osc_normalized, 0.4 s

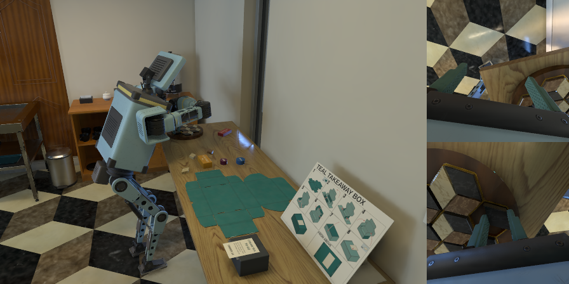R 337 111 47, -1 0 -100, -96 -29 1, 35. L 341 361 86, 0 0 -100, 74 -67 0, 110. Base. Camera -517 -1827 880, 47 79 -40, 86 -51 0

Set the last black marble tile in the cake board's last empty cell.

[-0.006, -0.005, -0.032, 0.000, 0.000, 0.000, 1.00, 0.000, 0.000, 0.000, 0.000, 0.000, 0.000, -1.00, 0.000, 0.000, 0.000]
